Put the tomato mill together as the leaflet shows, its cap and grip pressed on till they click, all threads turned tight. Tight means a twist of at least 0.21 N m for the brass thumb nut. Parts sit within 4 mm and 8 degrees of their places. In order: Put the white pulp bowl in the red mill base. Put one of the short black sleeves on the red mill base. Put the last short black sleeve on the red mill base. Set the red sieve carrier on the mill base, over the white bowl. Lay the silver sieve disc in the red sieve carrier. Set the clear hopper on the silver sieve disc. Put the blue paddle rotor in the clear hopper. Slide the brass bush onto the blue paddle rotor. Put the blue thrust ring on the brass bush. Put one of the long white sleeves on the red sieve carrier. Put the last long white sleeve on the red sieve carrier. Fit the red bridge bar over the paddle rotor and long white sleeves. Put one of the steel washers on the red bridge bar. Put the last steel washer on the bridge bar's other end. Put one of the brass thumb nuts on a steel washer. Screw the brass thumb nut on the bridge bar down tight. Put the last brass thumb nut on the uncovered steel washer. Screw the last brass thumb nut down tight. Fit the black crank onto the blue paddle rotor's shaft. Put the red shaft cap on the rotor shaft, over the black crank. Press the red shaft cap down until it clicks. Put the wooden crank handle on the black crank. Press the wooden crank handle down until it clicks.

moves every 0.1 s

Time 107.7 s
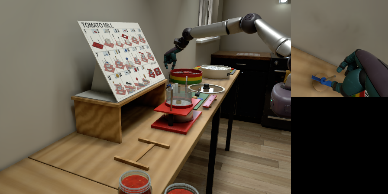C517 R539563622500600500420500560013t515527625i516566626m506543575r490540566l478538559e632496553

R500510515501501500500
hold
hold
hold
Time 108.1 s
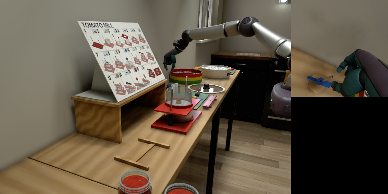C517 R539565625500600500420500560013t515527625i516566626m506543575r490540566l478538559e630500554

hold
hold
R500498498
R500498497
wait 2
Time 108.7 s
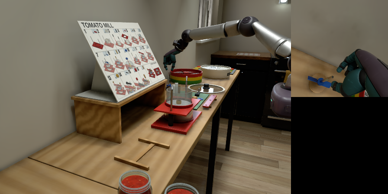C517 R539565624500600501420500560013t515527625i516566626m506543575r490540566l478538559e630499554

hold
R500509499
R499519499
R499528499499499500500
R500530499
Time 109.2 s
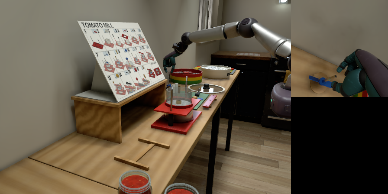C517 R539570624500600500420500560013t515527625i516566626m506543575r490540566l478538559e630502555

R501527499
R501522499
R501513499
hold
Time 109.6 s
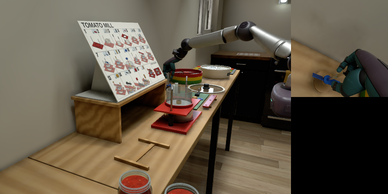C517 R539578624500600500420500560013t515527625i516566626m506543575r490540566l478538559e629505556

hold
hold
Rt500506500i500494500
hold
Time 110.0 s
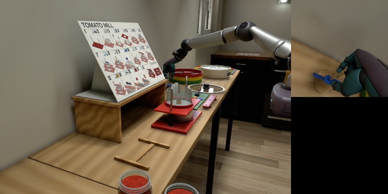C517 R539579624500600500420500560009t515529625i516563626m506543575r490540566l478538559e629506556

Rt500506500i500493500
Rt500506500i501493500
Rt500505500i501493500
Rt500505499i501493499
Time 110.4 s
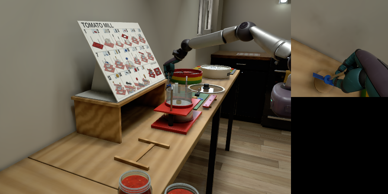C517 R539579624500600500420500560000t515535625i516556627m506543575r490540566l478538559e629506556

R500496498t500503499i501496499
R500482493t500508497i501492497m500500498r500500499l501501500
R500467486t501513496i502488495m500500497r500500497l501501498e506478493
R501458469t501514495i502486494m500500497e513463488
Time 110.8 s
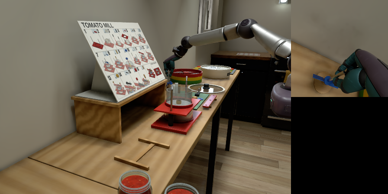C517 R538572622500600500420500560000t515536624i517555626m506543572r490540564l479539558e630502555

R501460453m500500497r500500497l501500497
R501466440i502487495m500500497r500500497
R502472434m500500497l500500498
R502477432m500500497r500500497l500500498
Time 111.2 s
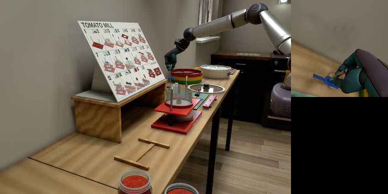C517 R539561602500600500420500560000t515537624i516555626m506544569r490540561l479539555e635485547

R502479431
R502481431500499500500m500500497r500501497l500501498
R502481431e505463462
R502482431m500500497r500501498l500501498e505466461
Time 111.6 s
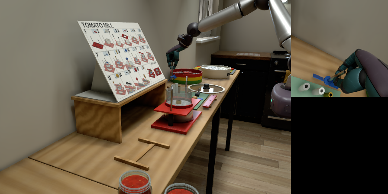C517 R539554579500600501420499559000t515537624i516555626m506544566r490541558l479540553e637469533

R502483431e504469460
R503484431m500501498r500501499l500501499e504471458
R502484430
R501484430
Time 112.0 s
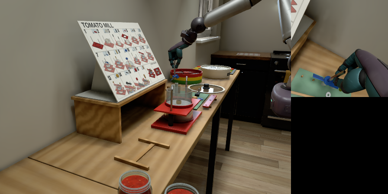C517 R539549555500600501419499559000t515537624i516555626m506545564r490542557l478541551e639459519

R500484431m500500499r499501499l500501499
R497485431499499500500
R494485431
R492486431
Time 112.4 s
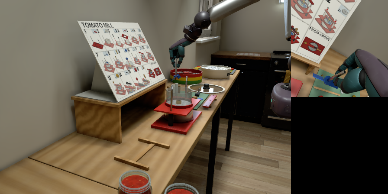C517 R538544531500600500419500559000t515537624i516555626m506545563r489543556l478542551e640452505

R492486431e499493477
R492487431
R494489431500499500500
R497493432
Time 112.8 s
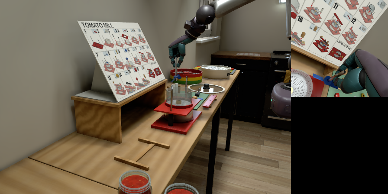C517 R534540508500600500419500558000t515537624i516555626m506545563r489543556l478542551e639450497

R501497434
R504505444
R506510456
R506509474
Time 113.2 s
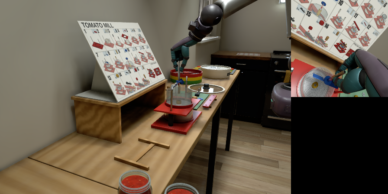C517 R535542489500600500419499558000t515537624i516555626m506545563r489543556l478542551e637450492

R504505488
hold
hold
hold
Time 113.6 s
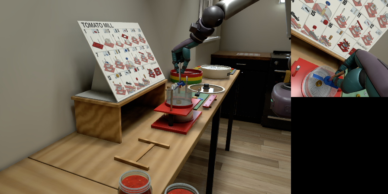C517 R536543487500600500419500558000t515537624i516555626m506545563r489543556l478542551e637450491

hold
hold
hold
R503499502
hold
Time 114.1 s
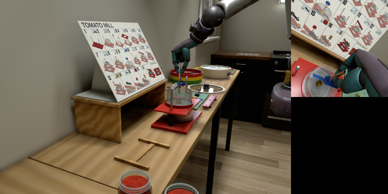C517 R536543487500600500418500558000t515537624i516555626m506545563r489543556l478542551e637450491

hold
hold
hold
R500508500501498500500
